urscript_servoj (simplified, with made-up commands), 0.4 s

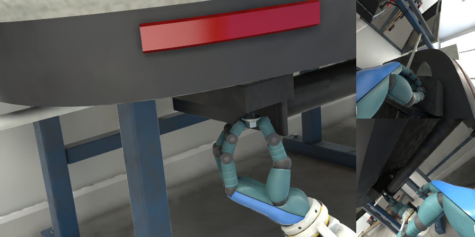R joints -25 18 -35 123 85 -15 6, 346 46 98, 12 99 1, 99 -12 0, 96, tips 15 -12 123, 21 106 124, 4 106 125. L joints 3 13 -27 81 47 89 113, 453 246 173, -1 0 100, -69 -72 0, 14, tips 15 -31 124, 23 -61 124, 6 -59 123. Torso joints 109. Base. Camera 8 667 363, 79 -56 -27, -60 -80 -11
right: servoj([-0.4430, 0.3200, -0.6110, 2.1408, 1.4881, -0.2544, 0.1132])
right: rq_move(0)
right: set_thumb([0.015, -0.012, 0.123])
right: set_index([0.021, 0.106, 0.124])
right: set_middle([0.004, 0.106, 0.125])
left: servoj([0.0440, 0.2192, -0.4634, 1.4059, 0.8239, 1.5592, 1.9740])
left: rq_move(218)
left: set_thumb([0.015, -0.031, 0.124])
left: set_index([0.023, -0.061, 0.124])
left: set_middle([0.006, -0.059, 0.123])
set_torso([0.109])
set_base([0.000, 0.000, 0.0000])

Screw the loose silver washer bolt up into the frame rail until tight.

right: servoj([-0.4496, 0.3106, -0.6044, 2.1410, 1.4857, -0.2657, 0.1089])
right: set_index([0.021, 0.106, 0.125])
left: servoj([0.0490, 0.6696, -0.7566, 1.5663, 0.8165, 1.3839, 2.7442])
left: rq_move(219)
left: set_index([0.024, -0.061, 0.125])
left: set_middle([0.006, -0.060, 0.125])
